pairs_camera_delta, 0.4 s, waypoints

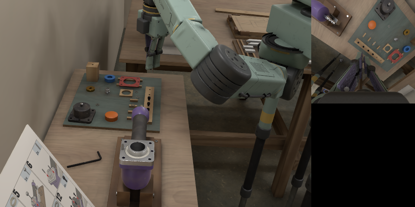R -13 -121 1099, -6 85 53, -61 -45 65, 3. Camera 666, 6 -85 -52

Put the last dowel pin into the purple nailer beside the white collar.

position x=+2 y=+66 z=-142 rotation rx=-0.5 ry=+0.0 rz=-0.2 grip=-3
